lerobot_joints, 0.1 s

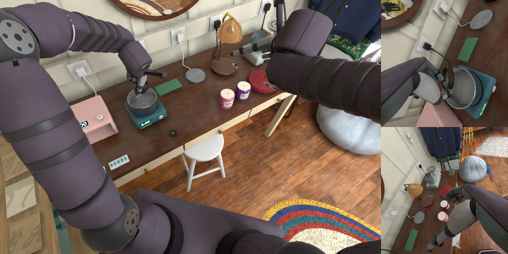R joints -39 4 -10 126 -70 31 148, 589 -33 395, 41 63 -66, 63 -72 -29, 114, tips 15 -24 137, 21 109 141, 4 109 141, -13 110 136, -28 111 118. L joints 9 18 -4 107 113 -33 -133, 550 365 167, -16 22 -96, -94 -33 8, 0, tips 15 -35 139, 16 -49 140, 7 -37 66, -9 -37 58, -23 -35 52. Torso joints 527. Camera 40 18 778, 53 13 -84, 24 -97 0
{"right_j1.pos": -39.3, "right_j2.pos": 4.1, "right_j3.pos": -10.4, "right_j4.pos": 126.0, "right_j5.pos": -69.7, "right_j6.pos": 31.4, "right_j7.pos": 148.2, "right_grip.pos": 100, "right_thumb_x.pos": 15.1, "right_thumb_y.pos": -24.4, "right_thumb_z.pos": 137.4, "right_index_x.pos": 21.1, "right_index_y.pos": 109.2, "right_index_z.pos": 140.6, "right_middle_x.pos": 3.9, "right_middle_y.pos": 109.5, "right_middle_z.pos": 140.5, "right_ring_x.pos": -12.6, "right_ring_y.pos": 110.0, "right_ring_z.pos": 135.9, "right_little_x.pos": -28.1, "right_little_y.pos": 111.1, "right_little_z.pos": 118.2, "left_j1.pos": 9.3, "left_j2.pos": 17.8, "left_j3.pos": -3.9, "left_j4.pos": 106.8, "left_j5.pos": 113.0, "left_j6.pos": -33.0, "left_j7.pos": -132.7, "left_grip.pos": 0, "left_thumb_x.pos": 15.4, "left_thumb_y.pos": -34.7, "left_thumb_z.pos": 139.0, "left_index_x.pos": 15.7, "left_index_y.pos": -48.9, "left_index_z.pos": 139.9, "left_middle_x.pos": 7.2, "left_middle_y.pos": -37.3, "left_middle_z.pos": 65.8, "left_ring_x.pos": -9.0, "left_ring_y.pos": -36.8, "left_ring_z.pos": 57.7, "left_little_x.pos": -23.3, "left_little_y.pos": -35.3, "left_little_z.pos": 52.0, "t1.pos": 526.9}

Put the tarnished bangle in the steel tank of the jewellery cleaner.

{"right_j1.pos": -39.3, "right_j2.pos": 4.2, "right_j3.pos": -10.4, "right_j4.pos": 126.0, "right_j5.pos": -69.7, "right_j6.pos": 31.4, "right_j7.pos": 148.2, "right_grip.pos": 100, "right_thumb_x.pos": 15.1, "right_thumb_y.pos": -24.4, "right_thumb_z.pos": 137.4, "right_index_x.pos": 21.1, "right_index_y.pos": 109.2, "right_index_z.pos": 140.6, "right_middle_x.pos": 3.9, "right_middle_y.pos": 109.5, "right_middle_z.pos": 140.5, "right_ring_x.pos": -12.6, "right_ring_y.pos": 110.0, "right_ring_z.pos": 135.9, "right_little_x.pos": -28.1, "right_little_y.pos": 111.1, "right_little_z.pos": 118.2, "left_j1.pos": 8.5, "left_j2.pos": 21.8, "left_j3.pos": -5.7, "left_j4.pos": 107.5, "left_j5.pos": 107.1, "left_j6.pos": -30.3, "left_j7.pos": -125.4, "left_grip.pos": 0, "left_thumb_x.pos": 17.2, "left_thumb_y.pos": -46.6, "left_thumb_z.pos": 135.1, "left_index_x.pos": 17.6, "left_index_y.pos": -37.9, "left_index_z.pos": 134.9, "left_middle_x.pos": 7.1, "left_middle_y.pos": -36.4, "left_middle_z.pos": 66.3, "left_ring_x.pos": -9.0, "left_ring_y.pos": -36.9, "left_ring_z.pos": 57.7, "left_little_x.pos": -23.4, "left_little_y.pos": -35.3, "left_little_z.pos": 51.9, "t1.pos": 526.8}
